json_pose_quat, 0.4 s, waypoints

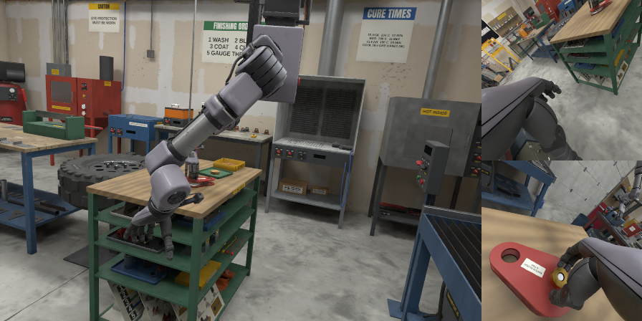R 423 -376 54, 1 0 -100, -51 86 -1, 45, tips 14 17 124, 23 77 126, 5 76 125, -13 77 122, -34 77 110. L 229 562 122, -6 0 -100, -78 63 4, 96, tips 15 20 118, 27 -113 120, 5 -115 121, -17 -114 117, -41 -110 98. Base. Camera -72 1274 536, 14 -97 -21, -98 -16 9
{"right": {"position": [0.423, -0.376, 0.054], "rotation": [0.007, -0.263, 0.965, -0.002], "gripper": 0.045, "thumb": [0.014, 0.017, 0.124], "index": [0.023, 0.077, 0.126], "middle": [0.005, 0.076, 0.125], "ring": [-0.013, 0.077, 0.122], "little": [-0.034, 0.077, 0.110]}, "left": {"position": [0.229, 0.562, 0.122], "rotation": [0.026, 0.431, -0.902, -0.011], "gripper": 0.096, "thumb": [0.015, 0.020, 0.118], "index": [0.027, -0.113, 0.120], "middle": [0.005, -0.115, 0.121], "ring": [-0.017, -0.114, 0.117], "little": [-0.041, -0.110, 0.098]}, "base": [0.000, 0.000, 0.000]}

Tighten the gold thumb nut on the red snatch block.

{"right": {"position": [0.422, -0.375, 0.055], "rotation": [0.001, -0.371, 0.928, -0.001], "gripper": 0.033, "thumb": [0.015, 0.023, 0.125], "index": [0.022, 0.069, 0.126], "middle": [0.005, 0.069, 0.125], "ring": [-0.013, 0.070, 0.122], "little": [-0.033, 0.071, 0.110]}, "left": {"thumb": [0.016, 0.021, 0.118], "index": [0.027, -0.114, 0.119], "middle": [0.005, -0.115, 0.120], "little": [-0.042, -0.110, 0.097]}}
